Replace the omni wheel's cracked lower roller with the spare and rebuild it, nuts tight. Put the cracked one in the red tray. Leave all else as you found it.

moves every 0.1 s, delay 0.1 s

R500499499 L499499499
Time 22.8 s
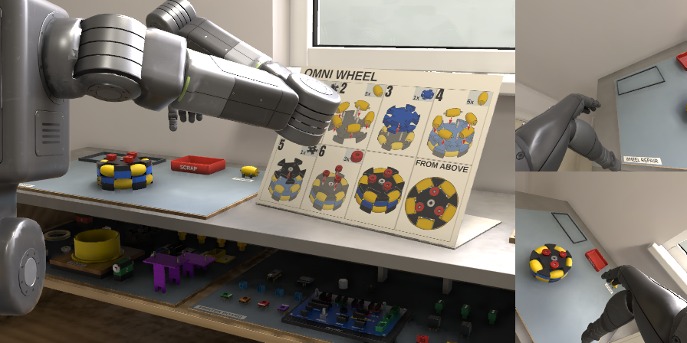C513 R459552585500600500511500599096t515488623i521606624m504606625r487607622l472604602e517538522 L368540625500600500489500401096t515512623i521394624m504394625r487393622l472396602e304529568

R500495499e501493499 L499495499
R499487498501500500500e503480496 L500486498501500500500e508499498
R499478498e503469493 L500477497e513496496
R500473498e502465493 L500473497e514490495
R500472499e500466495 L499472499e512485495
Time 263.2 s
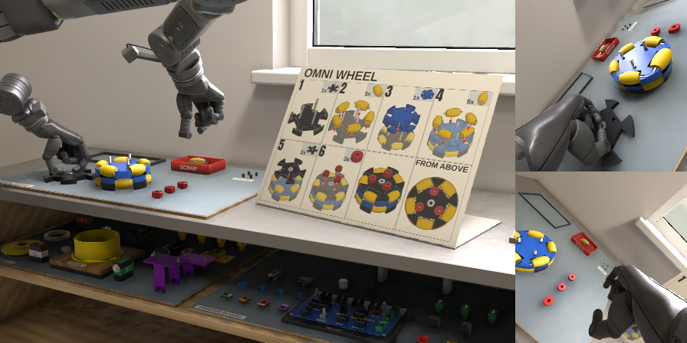C513 R467560578500600500534500594026t516518607i516576607m506544574r490540566l478539559e486484485 L391589624502600501422503438004t517467606i518440607m506456568r490459561l479460555e292543617

hold
L499500500t501495498i501507497m500499498r500500499l500499499
L499499500t501494497i502508496r500499498
L499497500t501492497i502509496
L499493499
L499487500t500490495i501510495m500500498r500500499l500500499
L499483500t501489494i501511494r499500498
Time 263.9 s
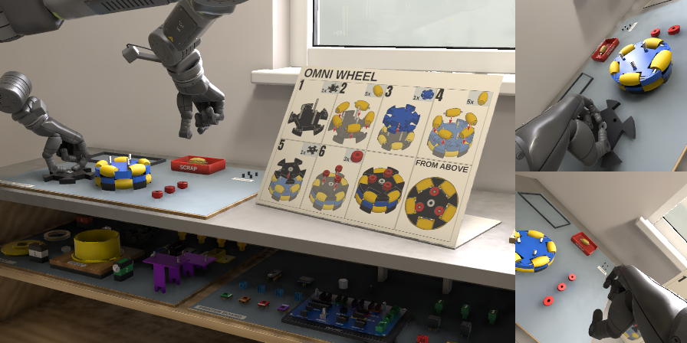C513 R468560578500600500534500594026t516518607i516576607m506544574r490540566l478539559e486484485 L391587624502600501422502438004t518467607i519441608m506455566r490458558l478459553e292543617

L499479500
L499476500t501490495i502510495m500500499r500499499l501499499
L499475500t501491495r500499499
L499476500i502509496
L500475500t501492496l500500499e504489509
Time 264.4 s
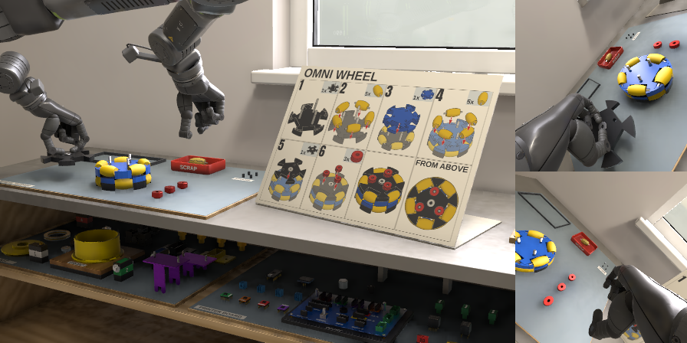C513 R468560578500600500534500594026t516518607i516576607m506544574r490540566l478539559e486484485 L391576624502600501422502438004t518467607i518441608m506455563r490457556l478458551e292539619

L499477499i501508496m500499499e504489508
L499481500t500493496i500507496e503492506
L499487500t500494497i501506497e502494503
L499493500t500495497
Li501505497
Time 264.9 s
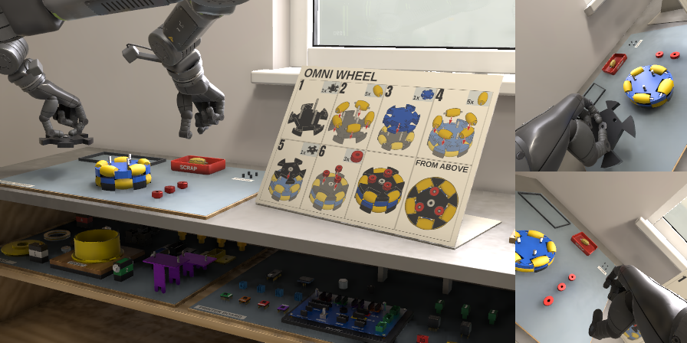C513 R468560578500600500534500594026t516518607i516576607m506544574r490540566l478539559e486484485 L391567624502600501422502438005t518467607i518441608m506455562r490457556l478458551e294535623

L499498500t500496498m500501501
Lr500500501l500500501
hold
Lm500500501
Lt500495497
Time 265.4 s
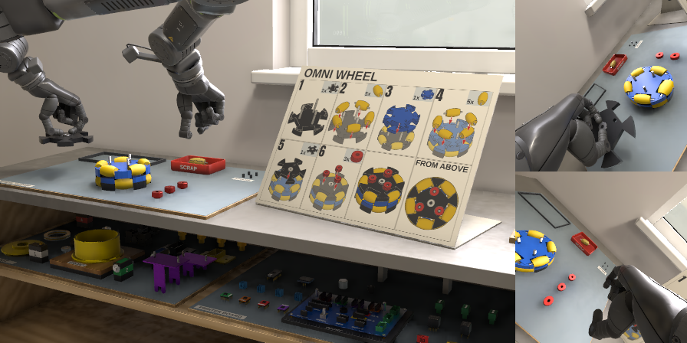C513 R468560578500600500534500594026t516518607i516576607m506544574r490540566l478539559e486484485 L391567624502600501422502438004t518467607i518441608m506455563r490457557l478458552e294535623

Ll501500500
Lm500500499r500500499
hold
L500499499i501506497
L504499498l500500499
L509499496
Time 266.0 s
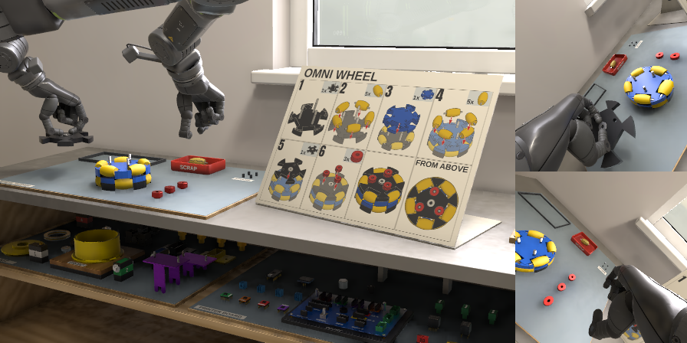C513 R467560578500600500534500594026t516518607i516576607m506544574r490540566l478539559e486484485 L391567624502600501422502438004t518467607i518441608m506455563r490457556l478458551e294535623

L517500492499500499500
L524501488
L530501485498501499500
L534501484498501499500
L535501483498501499500
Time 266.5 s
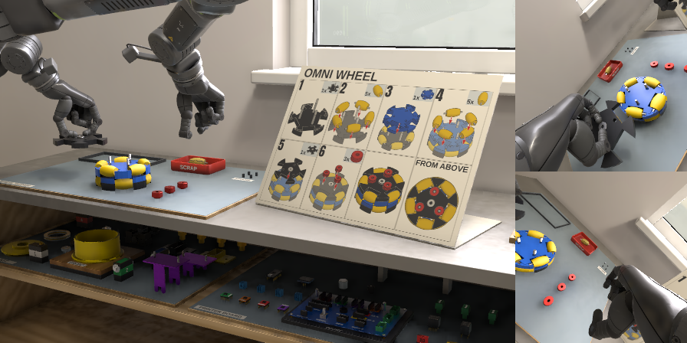C513 R468560578500600500534500594026t516518607i516576607m506544574r490540566l478539559e486484485 L402567620503600499421502438004t518467607i518441608m506455563r490457556l478458551e305537623

L535501483
L533501484499501499500e535501495
L530502486498501499500e530499495
L523503489
L515503492
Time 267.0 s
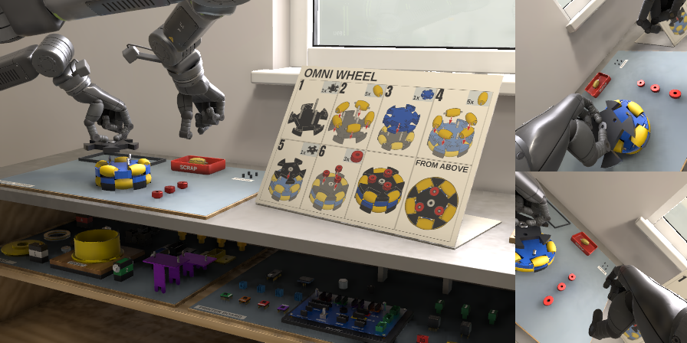C513 R468560578500600500534500594026t516518607i516576607m506544574r490540566l478539559e486484485 L420569611504600496420500440004t518467607i518441608m506455563r490457556l478458551e324539620

L507503495500500499500
L502502498
hold
hold
hold
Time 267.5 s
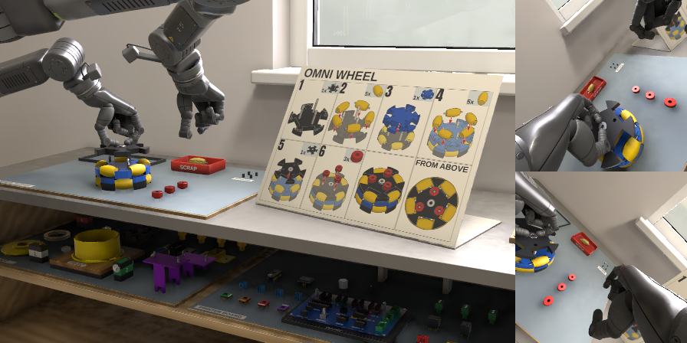C513 R467560578500600500534500594026t516518607i516576607m506544574r490540566l478539559e486484485 L425571609504600495420501440004t518467607i518441608m506455563r490457556l478458551e328540618

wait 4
L499502499
L499504499501500500500
L499505499
L499504499
L498504500
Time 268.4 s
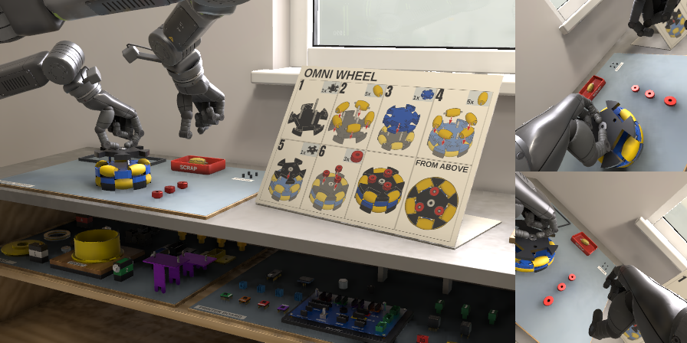C513 R468560578500600500534500594026t516518607i516576607m506544574r490540566l478539559e486484485 L425572609504600496420501440004t518467607i518441608m506455563r490457556l478458551e328541618

L498503500
hold
hold
hold
L499502500
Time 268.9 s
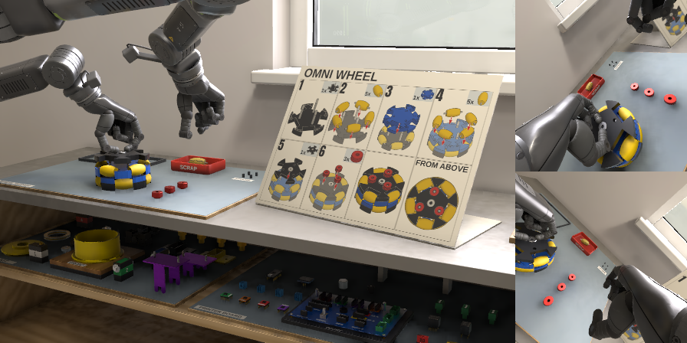C513 R468560578500600500534500594026t516518607i516576607m506544574r490540566l478539559e486484485 L425574609504600496420501440004t518467607i518441608m506455563r490457556l478458551e327542617

L499505500
L499507500
L499507500
L499505499
L499503499
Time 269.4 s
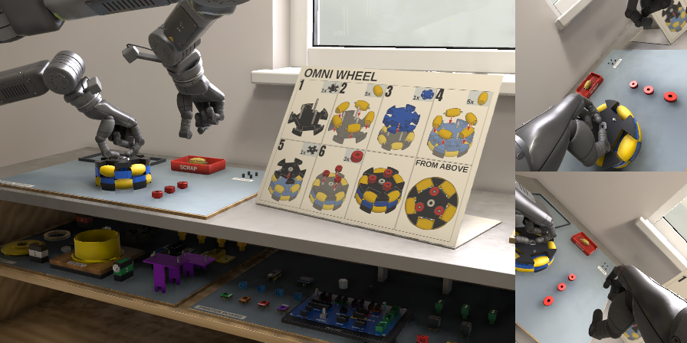C513 R468560578500600500534500594026t516518607i516576607m506544574r490540566l478539559e486484485 L425577609504600496420501440004t518467607i518441608m506455563r490457556l478458551e327543616

hold
L499499500
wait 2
Lt500497499i501503499
L499498500t499500500i500501500
Lt500501500i500499500
L499497500t500502500i499498500
Lt500503500i499497500
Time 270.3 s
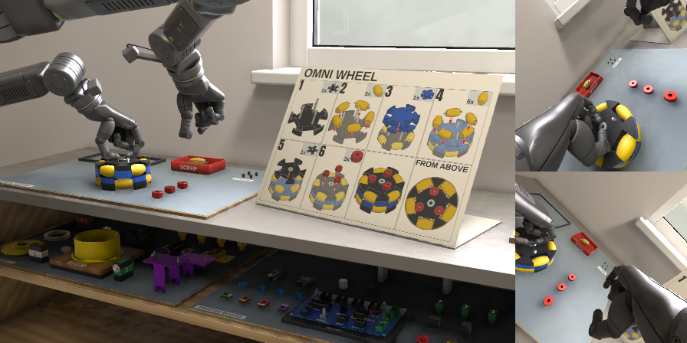C513 R468560578500600500534500594026t516518607i516576607m506544574r490540566l478539559e486484485 L425578609504600496420501440005t517468607i518441608m506455563r490457556l478458551e327543616

L499497499t500506501i499493500m500501503r500501502l500501502
Lt500504500m500500506r500503504l500501503
L499498500m500500506r500502506l501502506
Lt500500499m500500506r500501504l501501504
Lm500501505l500500503
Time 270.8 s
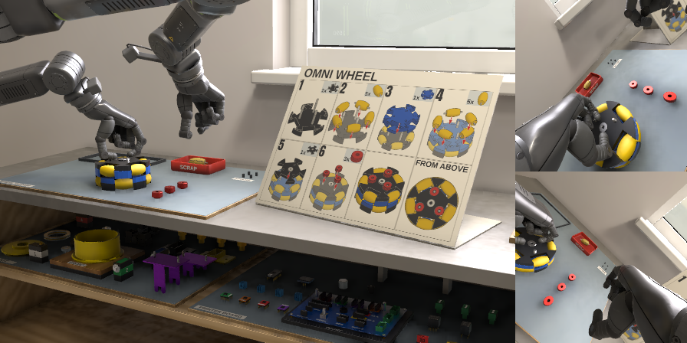C513 R468560578500600500534500594026t516518607i516576607m506544574r490540566l478539559e486484485 L425577609504600496420501440014t517474607i517433608m506456568r490460560l478460554e327543616

Lr500500502l500500502
Rt501498504i500503506m500500505 Lm500500502r500500502
Rt502491513i501512515m499503522 Lr500500502
Rt502481516i503522516m499525542 Lr500500502l501500501
Rt498474511i504521509m500549542 Lr500500502
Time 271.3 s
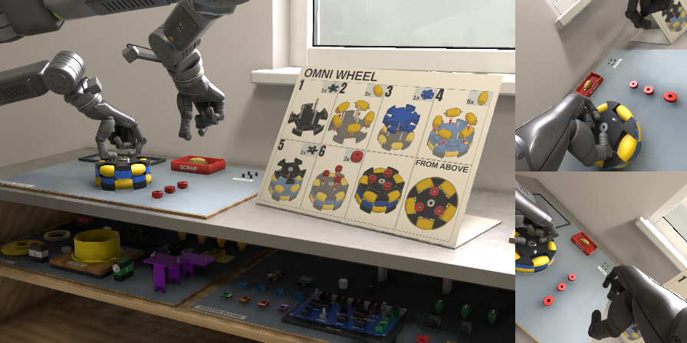C513 R468560578500600500534500594032t517515612i516581616m506543582r490540566l478539559e486484485 L425577609504600496420501440013t517473606i517433608m506457574r490460564l478460558e327543616

Rt498480504i506515502m501556526 Ll500500501
Rt498490500i505506500m501535507 Ll500501501
Rt499497499i503503499m501518500
hold
R499499500500501500500t500504501i500498501m500495500 L499498499
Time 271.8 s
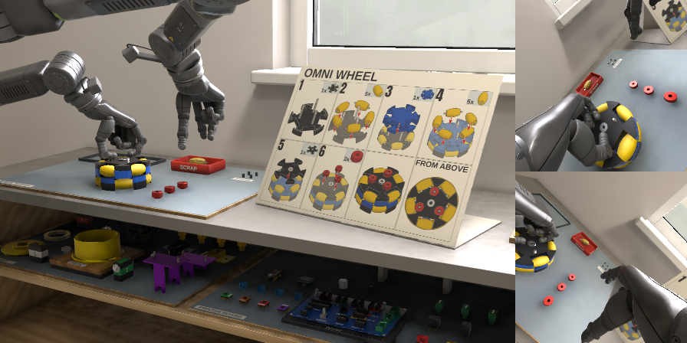C513 R468560578500600500534500594096t515488623i523605625m506603625r490540566l478539559e486484485 L425577609504600496420501440014t517473606i517433608m506456574r490460566l479461560e327543616

R498499502500505500500t500510501i501494500m500487500e502505502 L499495499
R496500505500510500500t500514501i501490500m500487500e503507510 L499491500
R494501509500520500500t500511500i500490499m500488500e505508525 L499484500
R492502514500529500500t500509500i500490500m500488501e504509540 L498478500e504490506
R490503519500537500500t500509500i500488500m500488500e502506556 L493474502
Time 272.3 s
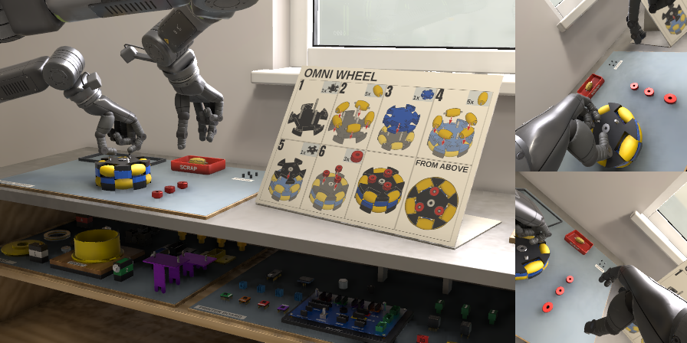C513 R467560580500600500549500587074t515502624i524592625m506591625r490540566l478539559e487486490 L425574609504600496420501440014t517473606i517433608m506456574r490460566l479461560e328542617

R490503522500542500500t500512500i500487500m500488500 L487472505500501500500
R489505522500545499500t500511500i500489500m500488500 L476479509500501501500
R488504522500545499500t500510500i500490500m500495500e483503571 L467483513501502501500
R488504522499546500500t500508500i500495500m500496500e477502568 L456490516501502501500
R490504521499546500500t500503500i500496500e475506559 L450493517501502501500
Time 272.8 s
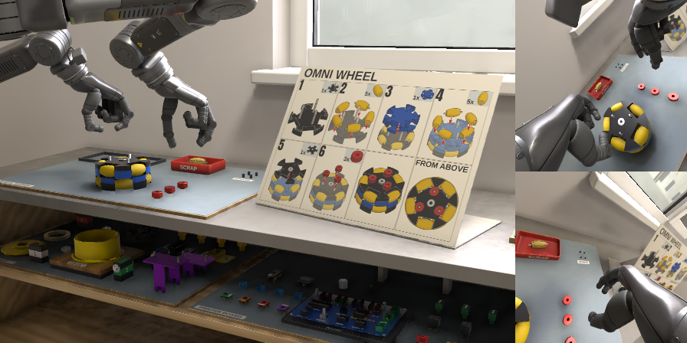C513 R462563591500600501595500530041t515517625i524575626m506573625r490540566l478539559e483489524 L416562613503600497419501441014t517473606i517433608m506456574r490460566l479461560e321536622

R491508517500545499500t500499500i500499500m500499500e475509549 L448496518500503501500
R493512512500545499500t500505499i500496499m500496499e476508540 L448496519501503501500
R496516507500544500500t500502500i500499500m500499500e476504535 L448496519501503502500
R498520503500544500500t500506499i500497499m500497499e480510527 L448497519
R500519501500541500500t500499500i500501500m500502500e486517518 L454496518501502501500
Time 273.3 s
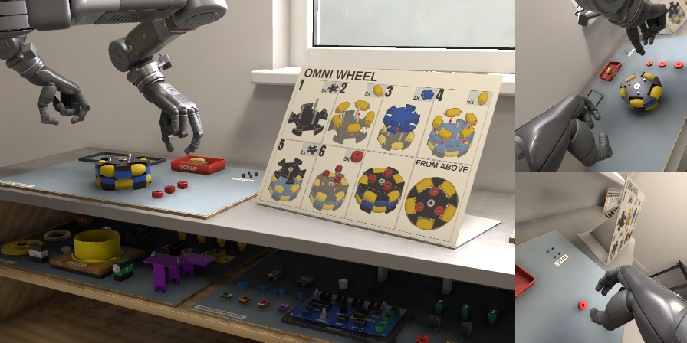C513 R458569599500600500587500450031t515523624i524569625m506569625r490540566l478539559e471492549 L389560622502600499416501445014t517473606i517433608m506456574r490460566l479461560e292532624

R500517500500534500500t500499500 L462497513501502501500
R500512499501524500500 L474497508
R501507499501514500500 L485497505500501501500
R501503499500507500500 L493498502
R500501499500503500500 L497500501
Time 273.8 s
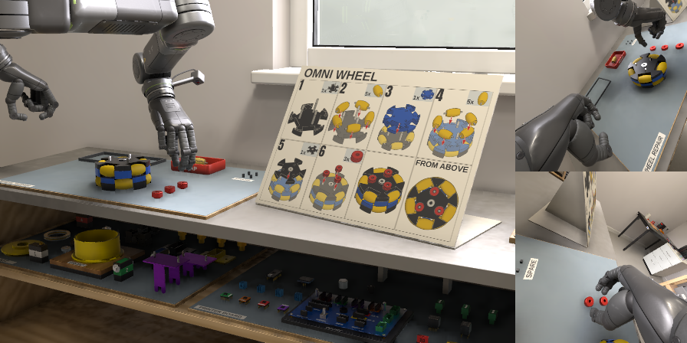C513 R457577599500600500548500412032t515523624i524570625m506571625r490540566l478539559e466499554 L371559629500600500415500447014t517473606i517433608m506456574r490460566l479461560e273525620

L499500500
hold
hold
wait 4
R501500498 L501498498
hold
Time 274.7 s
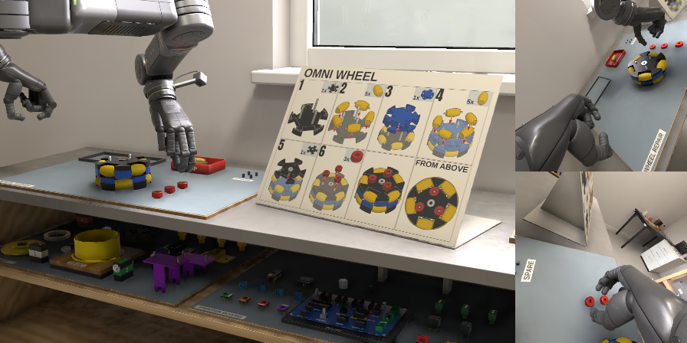C513 R457577599500600500546500411032t515523624i524570625m506571625r490540566l478539559e466500554 L370559630500600500415500448014t517473606i517433608m506456574r490460566l479461560e272525620

R501499498
hold
hold
R501505499
R501512498
R501518498
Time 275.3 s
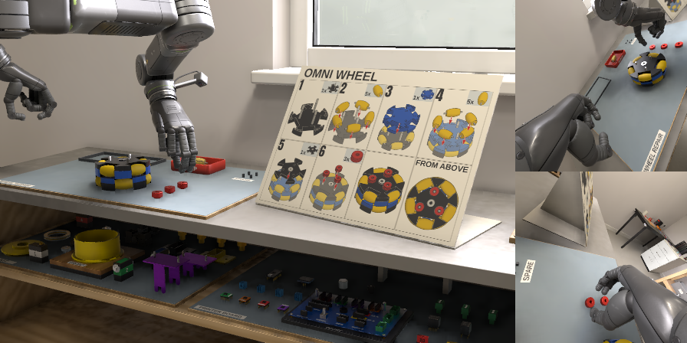C513 R458578599500600500546500411032t515523624i524570625m506571625r490540566l478539559e466500554 L370559629500600500415500448014t517473606i517433608m506456574r490460566l479461560e272525620

R500519498
R500514499
R500507499
R500502499
hold
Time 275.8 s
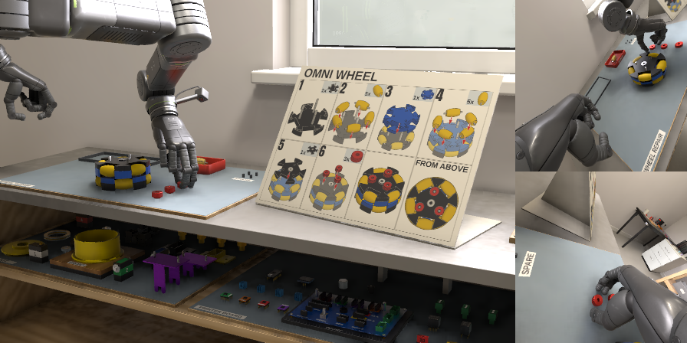C513 R458586599500600500546500411032t515523624i524570625m506571625r490540566l478539559e465505555 L371559630500600500415500448014t517473606i517433608m506456574r490460566l479461560e272525620

hold
hold
Rt500505500i500496500m500495500
Rt500510500i500491500m500490500
Rt500504500i500499500m500499500
Ri500500501m500499500
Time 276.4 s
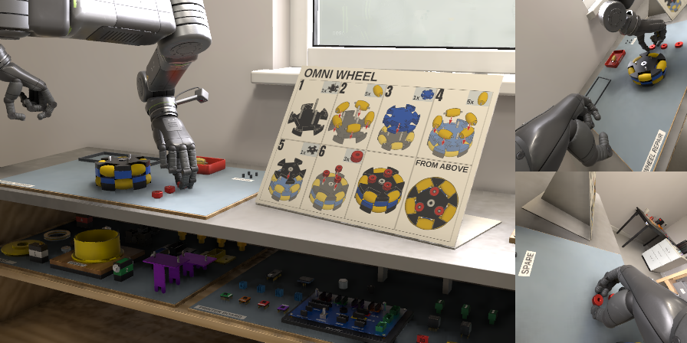C513 R458586599500600500546500411020t515530624i524564625m506564625r490540566l478539559e465505555 L370559629500600500415500448014t517473606i517433608m506456574r490460566l479461560e272525620

Rt500503500i500496500m500496500
Rt500504499i500497499m500497499
Rt500501500i500497500m500499500
Rt500501500i500499500m500499500
Rt500506498i499496499m500496499r500500499l501500499
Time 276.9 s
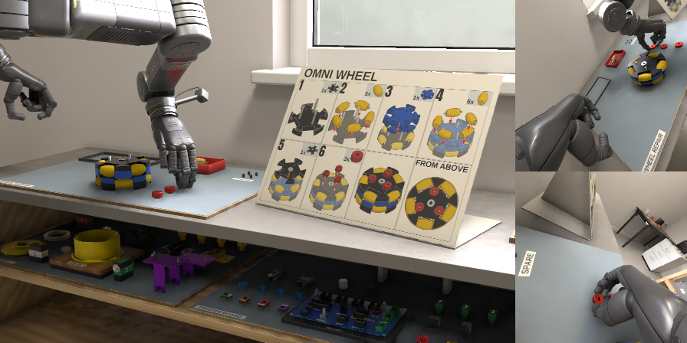C513 R458586599500600500546500411017t515531624i524563625m506564625r490540566l478539559e465505555 L370559629500600500415500448014t517473606i517433608m506456574r490460566l479461560e272525620

Rt501512497i499494498m500494498r500500497l501500497
Rt501513496i499494498m500494498
Rr500500497l501500497
Ri499494499r500500497
Rm499494498l500500498
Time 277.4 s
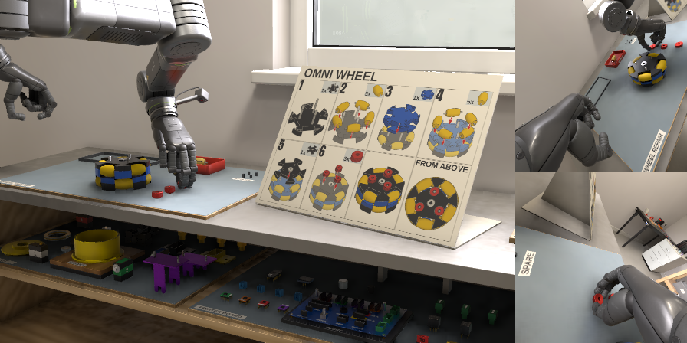C513 R458586599500600500546500411013t515533624i524562625m506562625r490540562l479539556e465505555 L370559629500600500415500448014t517473606i517433608m506456574r490460566l479461560e272525620

Ri499493498r500500497l500500498
hold
R500497499r500501497l500501498
R500491499
R500481499
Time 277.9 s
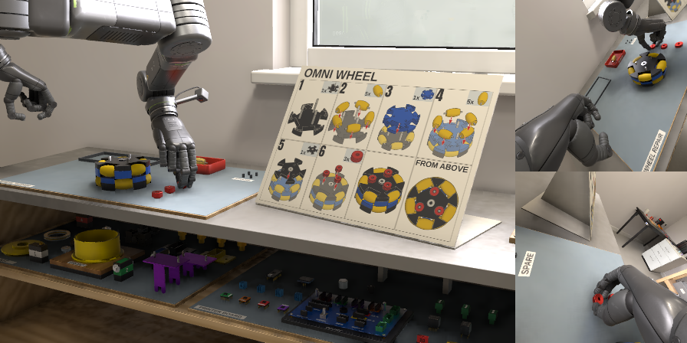C513 R458586599500600500546500411013t515533624i524561625m506561625r490540558l479540553e465505555 L370559629500600500415500448014t517473606i517433608m506456574r490460566l479461560e272525620

R500477499r500501499l500501499
R500480499
R500486499
R500492499r500501499l500501499e499491501
R500496499e498490502
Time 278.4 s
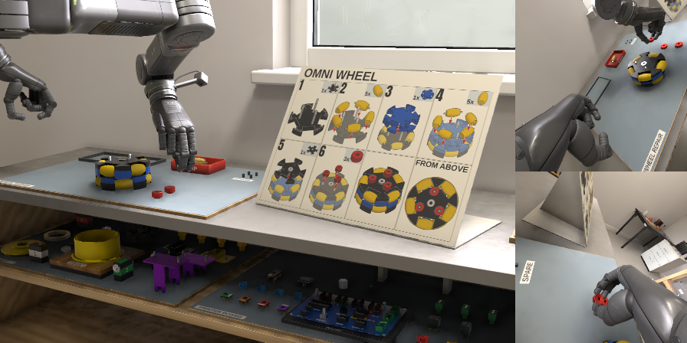C513 R458577599500600500546500411013t515533624i524561625m506561625r490541557l478541552e467500554 L370559629500600500415500448014t517473606i517433608m506456574r490460566l479461560e272525620

Re497493504
R500499499
L500499499
hold
hold
R500494499
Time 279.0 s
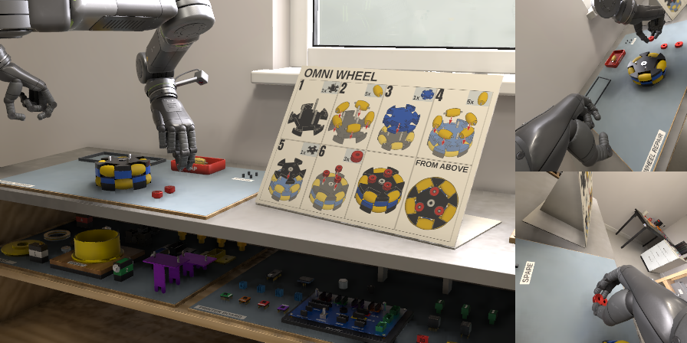C513 R458576599500600500546500411013t515533624i524561625m506561625r490542556l478542551e466497554 L370559629500600500415500448014t517473606i517433608m506456574r490460566l479461560e272525620

R500488499
R499481500500498500500
R497477500500493500500
R493479502500482500500
R489487504500472500500
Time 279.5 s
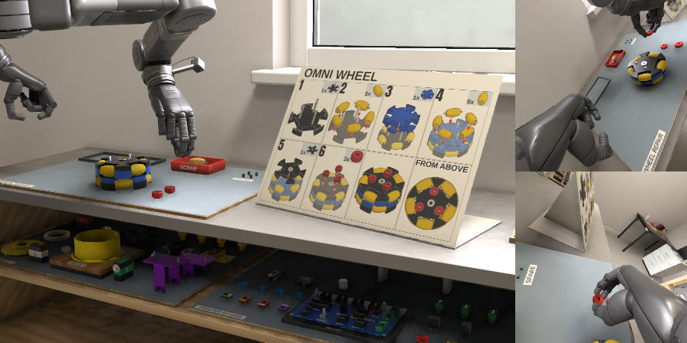C513 R457568599500600500552500415013t515533624i524561625m506561625r490542556l478542551e467493554 L370559630500600500415500448014t517473606i517433608m506456574r490460566l479461560e272525620

R485494507500463500500
R483497508500457500500e497484501
R483498508500456500500
R482498508500455500500
R482499508500455500500
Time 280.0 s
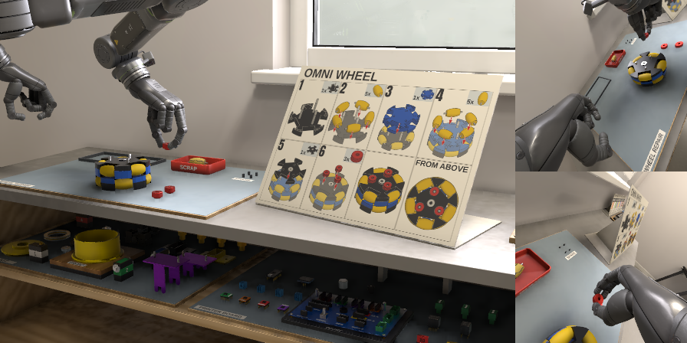C513 R449566603500600500596500471013t515533624i524561625m506561625r490542556l478542551e466485554 L370559630500600500415500448014t517473606i517433608m506456574r490460566l479461560e272525620

R483499508500456500500
R483499507500455500500t500511497r499501500
R483499507500455500500
R483499508501455501500
R483499508501455501500e511492483
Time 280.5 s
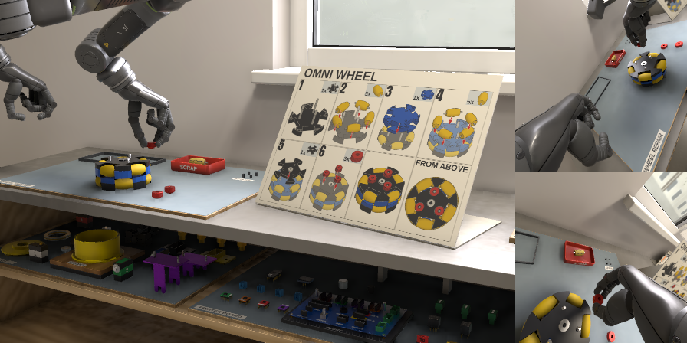C513 R440566608501600499586500551013t514533624i524561625m506561625r490543556l478542551e468480549 L370559630500600499415500448014t517473606i517433608m506456574r490460566l479461560e272525620

R483499508500455501500e510491483
R483499508500455500500e511498483
R484498507501457501500e513506481
R485499506501460501500e511506484
R490497506501471501500e506505491
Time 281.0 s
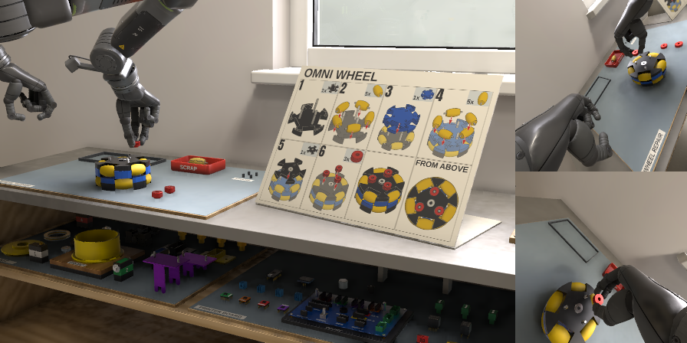C513 R430566612501600500522500597013t514533624i524561625m506561625r490543556l478542551e474479541 L370559630500600500415500448014t517473606i517433608m506456574r490460566l479461560e272525620

R493500503500482501500e506508493
R497500502500491501500e503507497
hold
R500500499500499500500
hold
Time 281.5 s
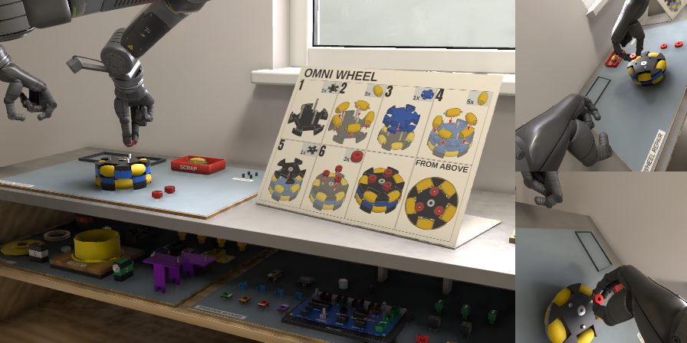C513 R428566614500600500498500600013t514533624i524561625m506561625r490543556l478542551e476481538 L371559629500600499415500448014t517473606i517433608m506456574r490460566l479461560e272525620

hold
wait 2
R500504499
R499509499
R499511499
R499509499
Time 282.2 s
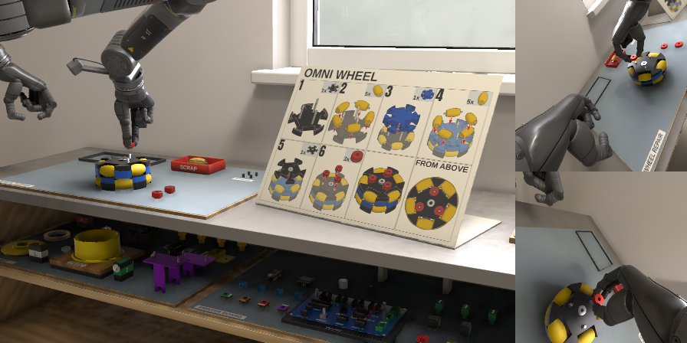C513 R428568614500600500497500600013t514533624i524561625m506561625r490543556l478542551e476482538 L370559629500600500415500448014t517473606i517433608m506456574r490460566l479461560e272525620

R500506499
R500504499
hold
hold
hold
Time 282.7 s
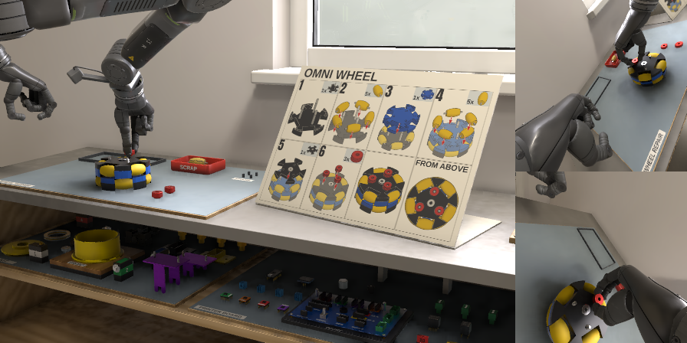C513 R428572614500600500497500600013t514533624i524561625m505561625r490543556l478542551e476485539 L370559629500600500415500448014t517473606i517433608m506456574r490460566l479461560e272525620

R500500499500501500500
R500500499500502500500
R500501499500504500500
R500501499500507500500
R500501499500515500500
R500500499500523500500
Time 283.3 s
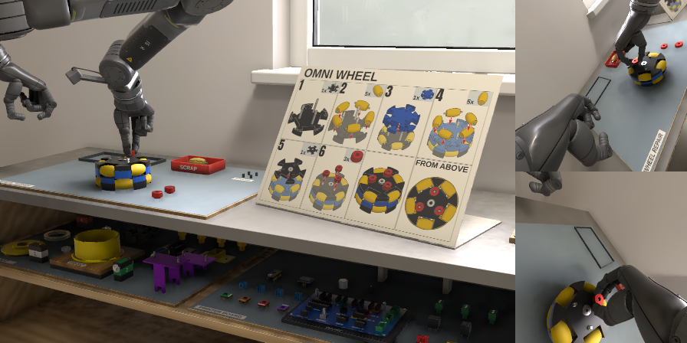C513 R427572614500600500503500600013t514533624i524561625m505561625r490543556l478542551e476486540 L370559629500600500415500448014t517473606i517433608m506456574r490460566l479461560e272525620

R500500499500533500500t503512496i498494498m501494497
R500501499500542500500
R499501499500549500500e476512533
R499500499500554499500
R499500499500556499500
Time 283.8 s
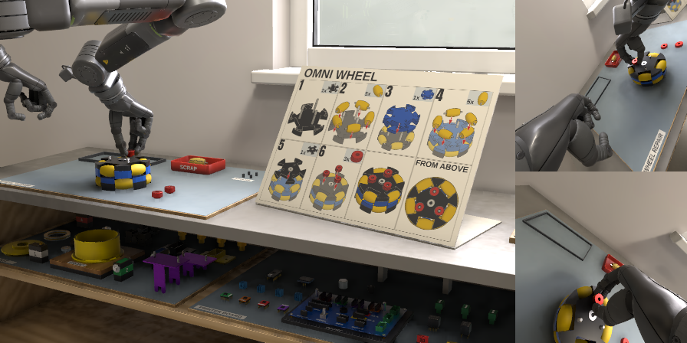C513 R427572614499600500562500578013t515533624i523561625m507561624r490543556l478542551e470492550 L370559630500600500415500448014t517473606i517433608m506456574r490460566l479461560e272525620

R499500500499557500500
R499500500499557500500
R500501499499557500500e470513524
R500501499500557500500e469498523
R500500500500557500500e471492520
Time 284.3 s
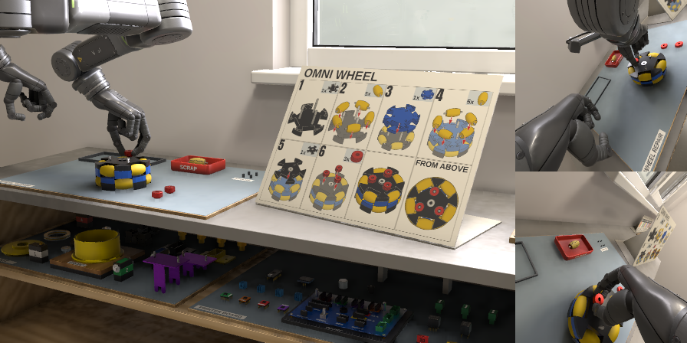C513 R427572614500600500599500487013t514533624i523561625m507561624r490543556l478542551e454500565 L370559630500600500415500448014t517473606i517433608m506456574r490460566l479461560e272525620

R500500500500557500500e475495516
R501500500500557500500e482503510
R501500500500558500500
R501500500501558501500
R501500499501557501500
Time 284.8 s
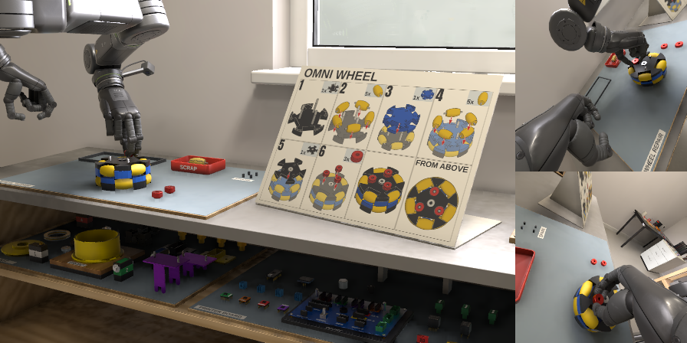C513 R428572615501600500540499409013t514533624i523561625m507561624r490543556l478542551e444500571 L370559630500600500415500448014t517473606i517433608m506456574r490460566l479461560e272525620

R501500499501557501500
R502500499500557500500
R502500499500557500500
R502501498501556501500
R501500498502557501500
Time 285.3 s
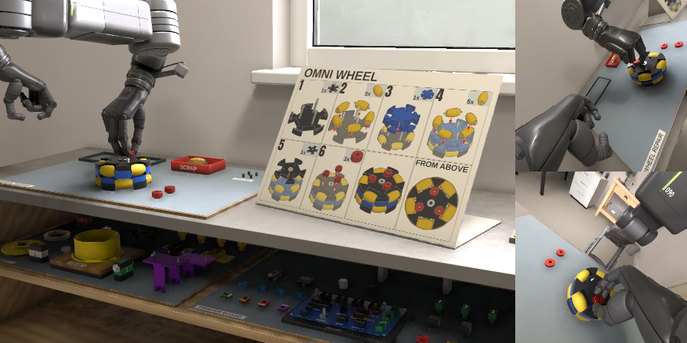C513 R428572615501600499443500418013t515533623i523561625m507561624r490543556l478542551e452506565 L370559630500600500415500448014t517473606i517433608m506456574r490460566l479461560e272525620

R501500498501557500500
R501500498501557500500
R501500498501558501500
R501501498501557501500
R501501498501552500500t503511497m499495498
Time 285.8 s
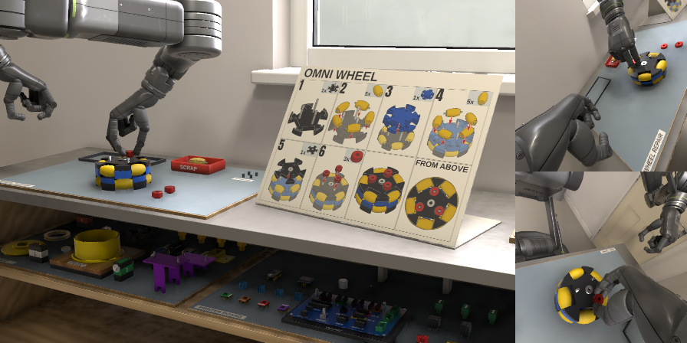C513 R428573614501600499400501508013t515533623i523561625m507561624r490543556l478542551e473506544 L370559630500600499415500448014t517473606i517433608m506456574r490460566l479461560e272525620

R500500498501547500500e515474477
R500500499501538500500
R500500499501528501500
R500500499501515500500
R500500499501506500500
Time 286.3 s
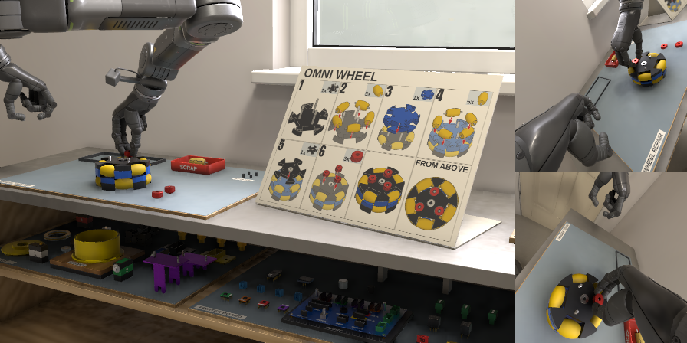C513 R428573614500600499433501575013t515533624i523561625m506561624r490543556l478542551e480495534 L370559629500600499415500448014t517473606i517433608m506456574r490460566l479461560e272525620

hold
hold
R500500499500499500500t501509498i499495499m500497499
R500500499500498500500t500503500i500498500m500499500
R500499499t500499500i500501500m500501500
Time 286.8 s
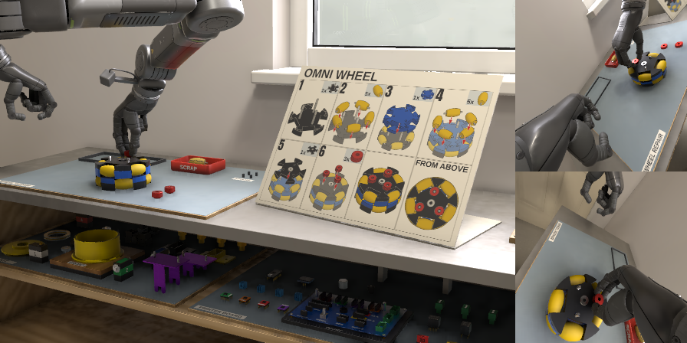C513 R428573614500600500438500578013t515533624i523561625m506561624r490543556l478542551e480494534 L371559629500600500415500448014t517473606i517433608m506456574r490460566l479461560e272525620

R500498499500497499500i500501500m500501500
R500498499501495499500t500498500i500502500m500502500
R499498500501492500500t500498500i500502500m500502500
R500497500500486500500t500494500i500506500m500506500r500499501l500499501
R500497499500477500500m500506500r500498504l500500503
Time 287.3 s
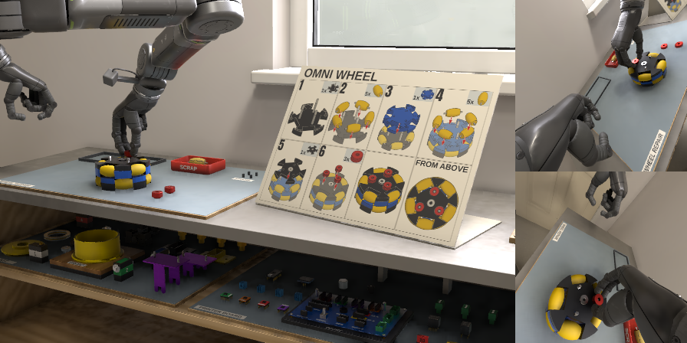C513 R428572614500600500432500573018t515530624i524564625m506563624r490543556l478542551e480495534 L371559629500600500415500448014t517473606i517433608m506456574r490460566l479461560e272525620

R500498499500467500500i500504500m500504501r500499503l500499504
R500498499500458500500t500498500i500502500m501502501r500499507l501498506
R500498500500451500500
R500498500500446500500r500499505l501500502
R499498500500444500500r500500502l501500502
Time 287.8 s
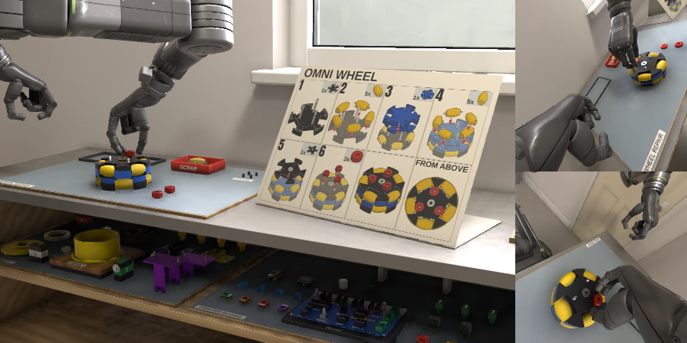C513 R428571614500600500402500518030t515524624i524569625m506569625r490540564l478540558e475505542 L371559629500600500415500448014t517473606i517433608m506456574r490460566l479461560e272525620

R499498500500444500500
R499499500500444499500r500500501
R500499499500443499500
R500499499500442498500
R501499500500443498500
